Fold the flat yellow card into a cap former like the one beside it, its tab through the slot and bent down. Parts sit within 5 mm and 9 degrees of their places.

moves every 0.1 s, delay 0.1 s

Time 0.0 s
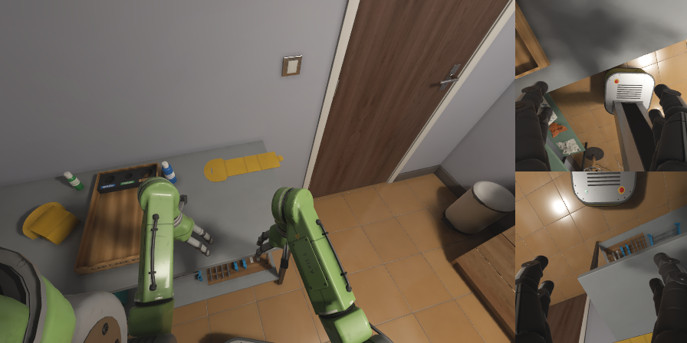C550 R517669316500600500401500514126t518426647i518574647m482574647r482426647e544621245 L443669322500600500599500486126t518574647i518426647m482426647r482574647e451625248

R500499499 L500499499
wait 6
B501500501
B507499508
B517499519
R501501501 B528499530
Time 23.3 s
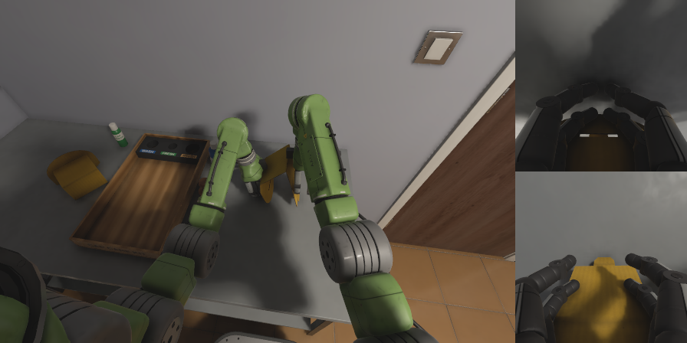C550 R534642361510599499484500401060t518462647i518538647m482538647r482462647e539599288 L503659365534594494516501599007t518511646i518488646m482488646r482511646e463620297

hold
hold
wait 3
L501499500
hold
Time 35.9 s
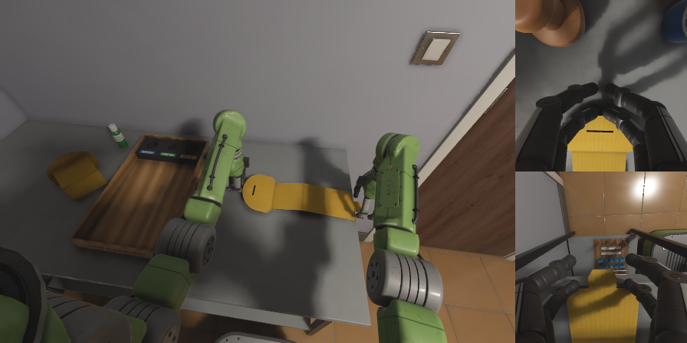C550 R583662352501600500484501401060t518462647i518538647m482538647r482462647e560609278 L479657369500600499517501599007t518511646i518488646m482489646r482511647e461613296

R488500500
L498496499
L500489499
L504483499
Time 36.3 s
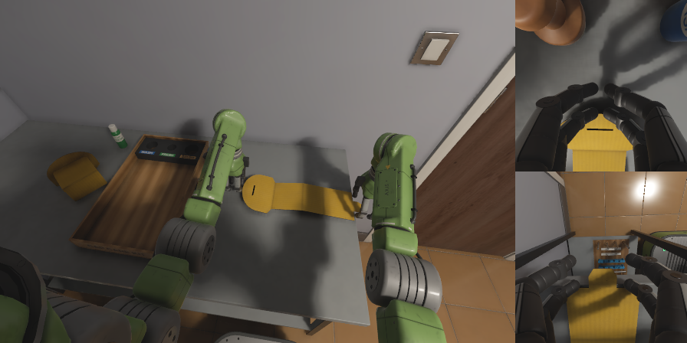C550 R583662352502600500485501401060t518462647i518538647m482538646r482462647e560609278 L479656369500600499517501599007t518511646i518488646m482489646r482511647e461613297

R488501499 L508478498
Rm500500501r500499500 L511476497
L513476496
Rm500500501 L517478496
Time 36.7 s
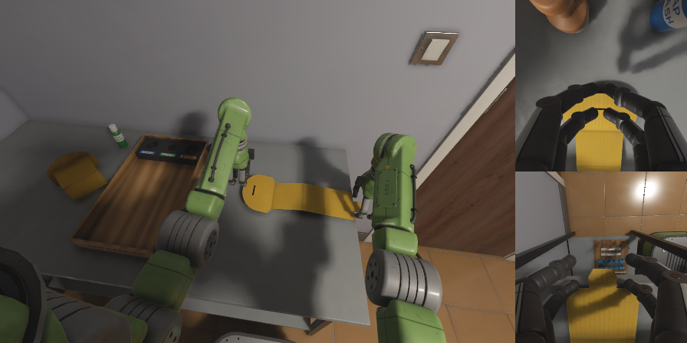C550 R583662352502600500485501401060t518462647i518538647m482538646r482462647e559609278 L484646369500600500517500599007t518511646i518488646m482489646r482511647e463607298

R488501500 L521480496500500499500
L524483495
L526486495
L525494495
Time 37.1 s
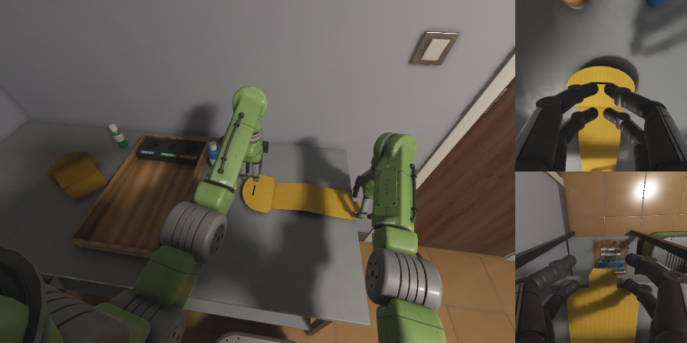C550 R583662352502600500485500401060t518462647i518538647m482538647r482462646e560609278 L494638367500600500517500599007t518511646i518488646m482489646r482511647e467600298

L522505495
R489501500 L515517496
L506526498
R490502499 L500532499
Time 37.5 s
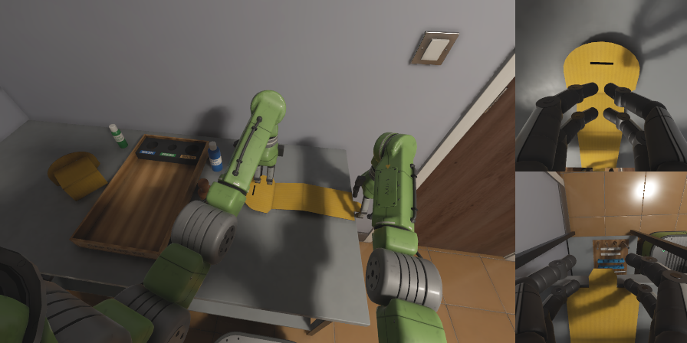C550 R583662352502600500485500401060t518462647i518538647m482538647r482462646e559609279 L504642365500600499517501599007t518511646i518488646m482489646r482511647e472600298

L498534499
L497531500
L496527500
Rr500499500 L496521500
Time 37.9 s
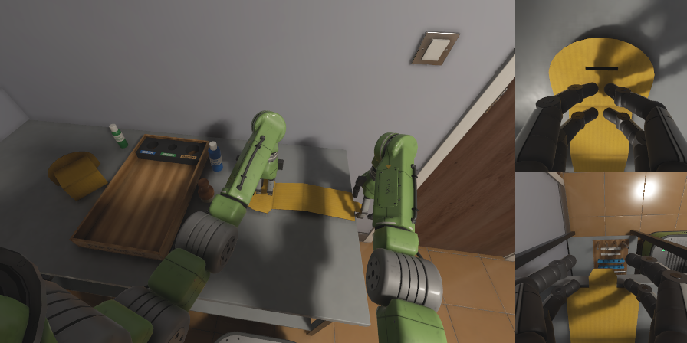C550 R583662352502600500485500401060t518462647i518538647m482538647r482462646e560609278 L504657365500600499517501599007t518511646i518488646m482489646r482511647e472609297

L497515499
Rm500499501 L498508499
Lt500501500r500501500
Rr500499501
